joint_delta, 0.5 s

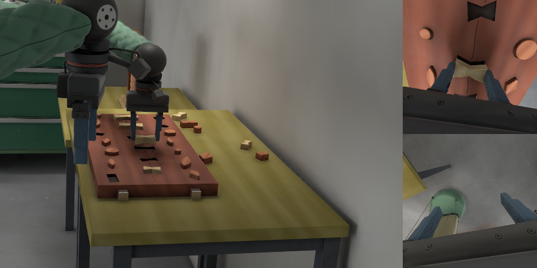R joints 96 88 -77 132 -77 103 -135, 493 -465 233, 0 0 -100, 0 -100 0, 110. L joints 83 62 -90 131 84 -87 -15, 576 251 35, 0 0 -100, -99 -12 0, 54. Torso joints 628. Base. Camera 605 -1499 568, 7 96 -28, 100 -5 8

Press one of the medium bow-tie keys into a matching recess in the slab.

R500500500500500501500500 L483497485495474518500490 B500500500
